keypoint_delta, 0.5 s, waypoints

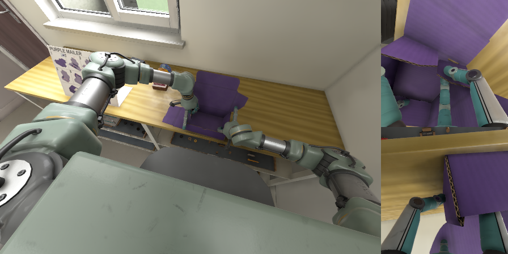R 210 620 364, 6 79 61, -68 -42 61, 87, tips 0 -4 144, 28 21 150, -101 57 124. L 4 610 461, 12 99 6, -66 4 75, 74, tips 0 7 145, 103 -59 121, -8 -4 146. Base. Head 15 59. Camera 659, 0 86 51, 100 0 0

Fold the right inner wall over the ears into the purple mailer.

R497500499496498505501502497t500515489i491490498m504501503 L499507500511499489491500513t500495498i498501502m510509493 B500500500 E499500
